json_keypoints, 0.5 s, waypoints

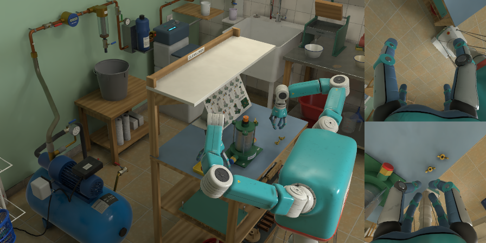R 328 -502 132, 0 1 -100, -98 21 0, 24, tips 0 -19 123, 19 0 123, 0 19 123, -18 0 124. L 416 179 312, 0 0 -100, 0 -100 0, 126, tips 0 73 123, 73 0 123, 0 -73 123, -73 0 123. Base. Camera -156 1532 1486, 39 -74 -55, -88 -47 0
{"right": {"points": [327.9, -503.1, 252.3, 350.0, -507.0, 132.3, 306.7, -497.9, 132.2], "thumb": [0.0, -19.1, 123.3], "index": [18.5, 0.0, 123.4], "middle": [0.0, 18.5, 123.2], "ring": [-18.2, 0.0, 123.6]}, "left": {"points": [416.5, 179.1, 432.1, 416.4, 106.1, 312.1, 416.4, 252.2, 312.1], "thumb": [0.0, 72.7, 123.1], "index": [72.8, 0.0, 123.1], "middle": [0.0, -72.8, 123.1], "ring": [-72.8, 0.0, 123.1]}, "base": [0.0, 0.0, 0.000]}

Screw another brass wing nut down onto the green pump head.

{"right": {"points": [316.9, -518.2, 177.8, 339.4, -514.4, 58.0, 296.0, -521.5, 57.7], "thumb": [0.0, -19.2, 123.3], "index": [18.5, 0.0, 123.5], "middle": [0.0, 18.6, 123.7], "ring": [-18.4, 0.0, 123.6]}, "left": {"points": [416.2, 178.9, 432.2, 416.2, 105.9, 312.2, 416.2, 252.0, 312.2]}, "base": [-0.2, -0.1, 0.000]}
